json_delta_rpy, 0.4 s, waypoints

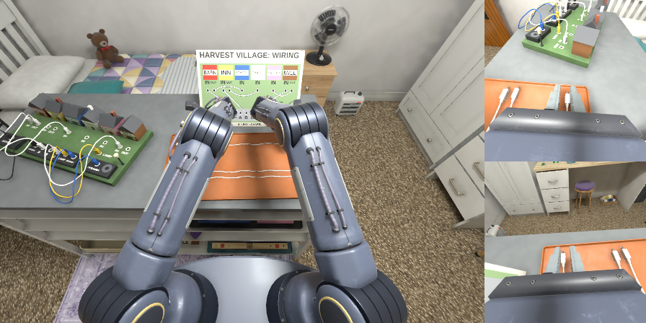R 620 -252 72, 2 -83 -56, -100 -3 0, 18. L 607 244 73, -2 83 -56, 100 3 0, 18. Base. Head 0 54. Camera 38 0 697, 58 0 -81, 0 -100 0

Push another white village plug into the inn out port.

{"right": {"position": {"x": 8.9, "y": -5.0, "z": -53.9}, "rotation": {"roll": -3.5, "pitch": -0.1, "yaw": 0.5}}, "left": {"position": {"x": 9.2, "y": 0.5, "z": -53.4}, "rotation": {"roll": 3.0, "pitch": -0.1, "yaw": 0.0}}, "base": {"forward": 0.0, "left": -0.2, "turn_left": 0.0}}
